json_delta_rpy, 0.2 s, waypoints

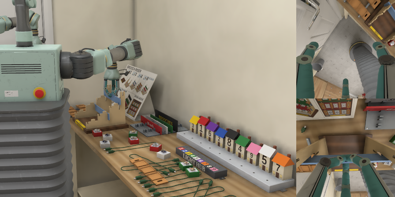R 589 -353 157, -1 0 -100, -98 20 1, 0, tips 0 -6 145, 5 3 145, -10 7 146. L 615 70 340, 0 0 -100, 0 -100 0, 142, tips 0 82 147, 71 -41 147, -71 -41 147. Base. Camera -1553 -318 666, 96 -11 -24, -11 -99 1

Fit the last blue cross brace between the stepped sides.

{"right": {"position": {"x": 0.1, "y": -0.2, "z": -3.3}, "rotation": {"roll": 0.1, "pitch": -0.2, "yaw": 0.0}, "grip": 0.26, "thumb": {"thumb_x": 0.0, "thumb_y": 25.9, "thumb_z": -18.5}, "index": {"index_x": -31.2, "index_y": -17.1, "index_z": -29.7}, "middle": {"middle_x": 33.6, "middle_y": -20.2, "middle_z": -30.9}}, "left": {"position": {"x": -0.1, "y": 0.0, "z": 0.0}}, "base": {"forward": 0.1, "left": 0.1, "turn_left": 0.0}}
